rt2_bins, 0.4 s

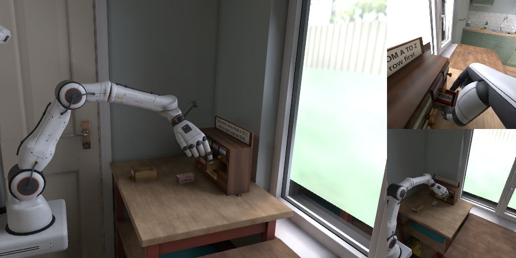R 773 -52 137, 48 -1 -88, -2 -100 0, 30, tips 20 31 176, 20 101 178, 9 64 90, -15 60 80, -31 60 72. Base. Camera 192 -1229 600, 39 89 -25, 92 -39 3

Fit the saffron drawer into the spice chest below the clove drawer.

0 122 129 128 128 128 130 185 129 122 128 128 135 128 128 128 130 128 127 129 128 127 129 128 128 128
